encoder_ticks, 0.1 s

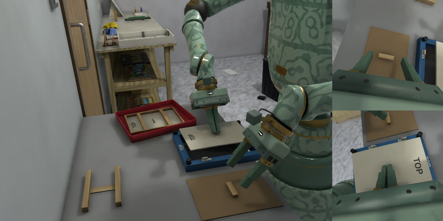R joints 78 11 -111 86 -106 31 -21, 421 105 63, 2 63 -78, 100 -4 0, 2. L joints 55 68 -93 118 27 -57 -84, 443 309 59, 62 -3 -79, -6 -100 0, 71. Torso joints 361. Base. Camera 716 830 506, -18 -88 -43, -97 23 -6
2930,2179,789,3021,840,2403,1805,2,2678,2820,995,3394,2356,1397,1094,71,361,0,0,2048

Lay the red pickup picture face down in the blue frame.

2934,2162,786,3006,846,2416,1802,0,2677,2821,995,3396,2355,1395,1096,71,361,0,0,2048
